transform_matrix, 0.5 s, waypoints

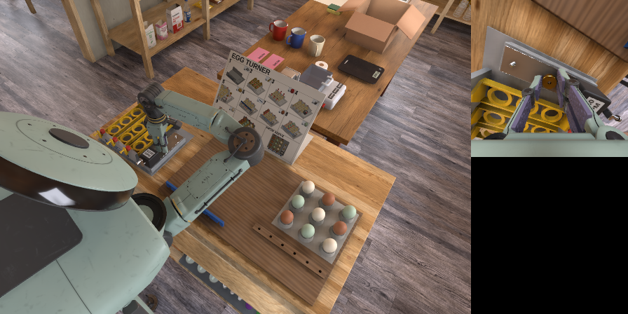R 483 320 58, 0 0 -100, -80 -61 0, 27. Base. Camera 144 -388 985, 44 41 -80, 73 -68 4
matrix: 0.606 -0.796 0.000 0.483 -0.796 -0.606 -0.002 0.320 0.001 0.001 -1.000 0.058; gripper: 0.027
base: 0.000 0.000 0.000

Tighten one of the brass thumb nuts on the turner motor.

matrix: 1.000 0.024 -0.001 0.484 0.024 -1.000 -0.005 0.320 -0.001 0.005 -1.000 0.059; gripper: 0.034
